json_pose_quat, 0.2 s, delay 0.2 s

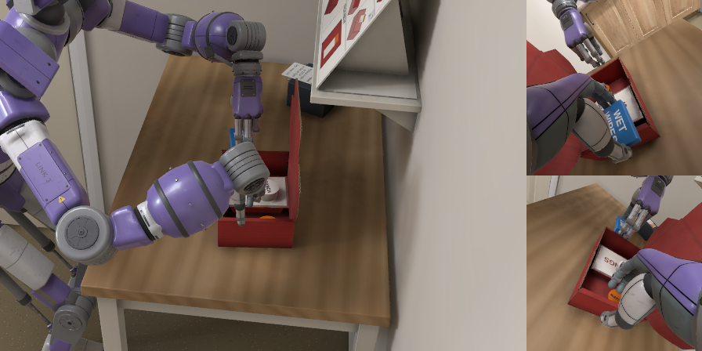R 514 -170 891, 1 1 -100, 4 100 2, 40, tips 15 19 124, 24 74 125, 6 74 125, -10 40 66. L 482 66 898, 0 0 -100, -20 98 0, 70, tips 15 -5 124, 24 -90 125, 7 -90 125, -10 -42 56. Base. Camera 612 -1300 1892, -4 78 -63, 99 9 4
{"right": {"position": [0.514, -0.170, 0.891], "rotation": [0.006, 0.022, 1.000, 0.007], "gripper": 0.040, "thumb": [0.015, 0.019, 0.124], "index": [0.024, 0.074, 0.125], "middle": [0.006, 0.074, 0.125], "ring": [-0.010, 0.040, 0.066]}, "left": {"position": [0.482, 0.066, 0.898], "rotation": [0.000, 0.101, -0.995, -0.001], "gripper": 0.070, "thumb": [0.015, -0.005, 0.124], "index": [0.024, -0.090, 0.125], "middle": [0.007, -0.090, 0.125], "ring": [-0.010, -0.042, 0.056]}, "base": [0.000, 0.000, 0.000]}

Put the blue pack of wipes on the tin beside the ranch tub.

{"right": {"position": [0.511, -0.158, 0.852], "rotation": [0.001, -0.015, 1.000, -0.001]}, "left": {"position": [0.493, -0.006, 0.892], "rotation": [0.000, 0.054, -0.999, 0.001], "gripper": 0.055, "thumb": [0.015, -0.017, 0.124], "index": [0.023, -0.085, 0.126], "middle": [0.006, -0.083, 0.125], "ring": [-0.010, -0.042, 0.057]}}
